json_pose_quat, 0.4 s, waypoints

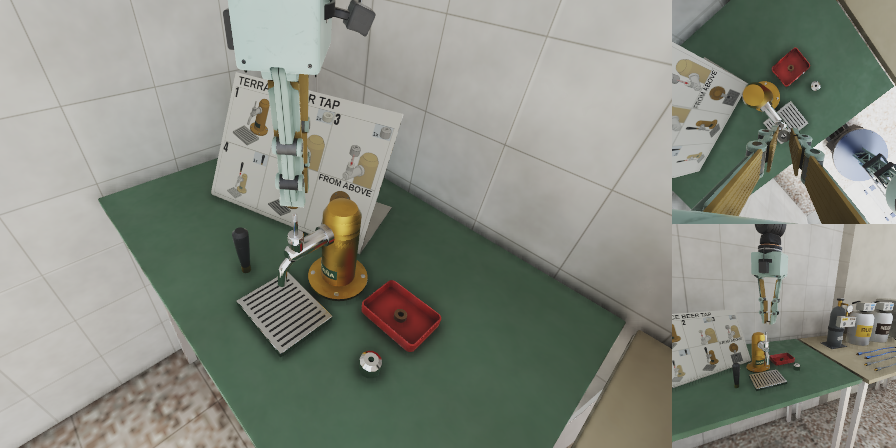R 775 270 279, 0 -1 -100, -73 -69 1, 22. Camera 537 -63 558, 53 55 -65, 75 -66 4
{"arm": {"position": [0.775, 0.270, 0.279], "rotation": [0.004, 0.919, -0.395, 0.002], "gripper": 0.022}}

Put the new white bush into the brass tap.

{"arm": {"position": [0.780, 0.279, 0.251], "rotation": [0.000, 0.941, -0.338, 0.000], "gripper": 0.018}}
